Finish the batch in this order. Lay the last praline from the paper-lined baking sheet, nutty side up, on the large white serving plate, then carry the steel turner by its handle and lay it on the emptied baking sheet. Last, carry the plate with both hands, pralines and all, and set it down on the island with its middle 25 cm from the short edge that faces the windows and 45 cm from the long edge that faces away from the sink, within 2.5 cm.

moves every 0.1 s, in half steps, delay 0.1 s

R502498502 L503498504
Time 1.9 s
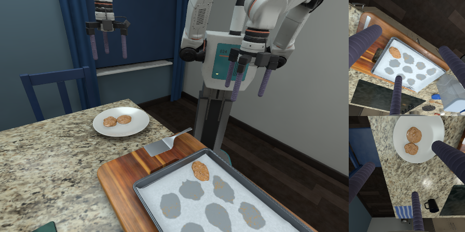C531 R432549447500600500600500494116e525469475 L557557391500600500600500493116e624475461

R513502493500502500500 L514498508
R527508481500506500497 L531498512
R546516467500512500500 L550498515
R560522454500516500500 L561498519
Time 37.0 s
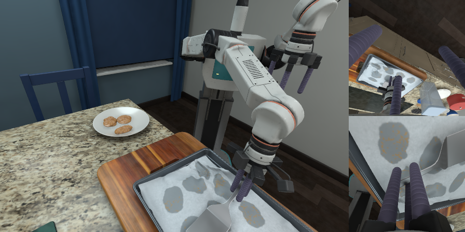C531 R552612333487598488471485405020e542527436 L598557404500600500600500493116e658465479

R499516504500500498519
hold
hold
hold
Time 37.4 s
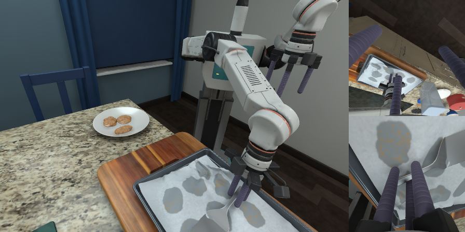C531 R552615333488599488471485405039e542528435 L598557404500600500600500493116e658465479

hold
hold
hold
hold
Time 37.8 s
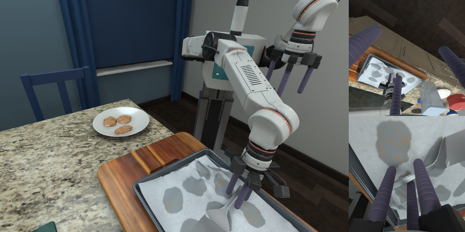C531 R552615333488599488471485405039e542528435 L598557404500600500600500493116e658465479

R497498507
hold
hold
hold
R502476508
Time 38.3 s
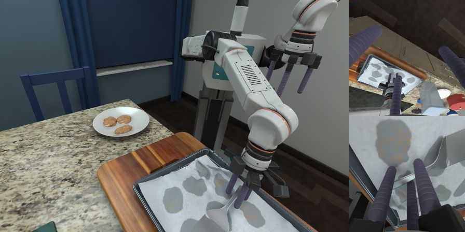C531 R552615333488599488471485405039e542527436 L598557404500600500600500493116e658465479

R504452511
R503432516
R500430520498500500500
R489442527496498501500
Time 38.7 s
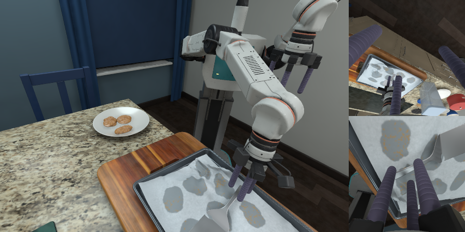C531 R553605335488598487471484406039e543517439 L598557404500600500600500493116e658465479

R476462535496496499500
R469472539493494497500e477430529
R461482542491494498500e474432532
R458492545492494500500e478438535
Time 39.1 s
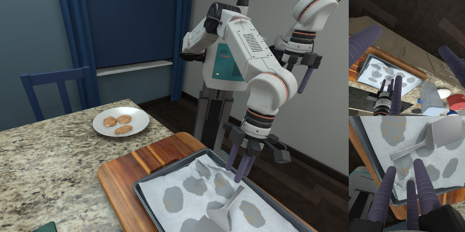C531 R548597342489598482474480406039e540499448 L598557404500600500600500493116e658465478

R455496550492492500497e476442535
R447494553489490498500e471442540
R442494558487490496500e464442546
R435494566485490497500e455444550
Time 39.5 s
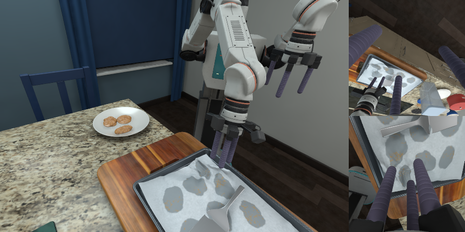C531 R537596353492596473481472406036e534484458 L598557404500600500600500493116e658465478

R431494573485490499500e445446551 L496498503500500500497
R429494575485488499500e437452551 L483502509501496504500
R429494573485488497500 L466508515504490509490
R429496573485488497500 L445514523507484515500
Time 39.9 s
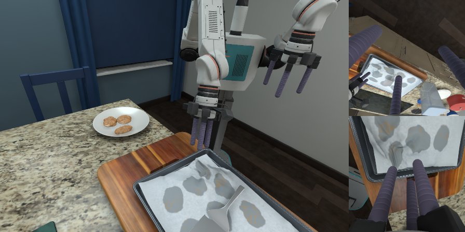C531 R521595368496592461488461409036e520472471 L596558406498600501600502496108e657465478

R431494573485488497500 L430518528510480518493
R429494573485488497500 L421522532510478522500
R431494573485488499497 L415522533511478524493e493510475
R433494572485490499500 L415522535511476524500e495512474
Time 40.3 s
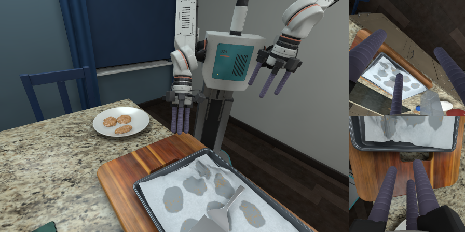C531 R505594384503586450495450414036e500466486 L579562411483598507598516512094e654466474

R434494572485490499500 L419522532511476524500
R457496549489492498500 L445512523505484517500
hold
hold
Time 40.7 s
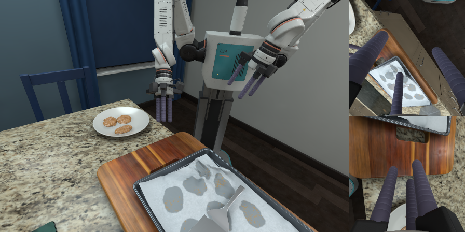C531 R493593397508581442500442419033e485467498 L564566417469595509592528527092e652467472

hold
hold
L499498504
hold
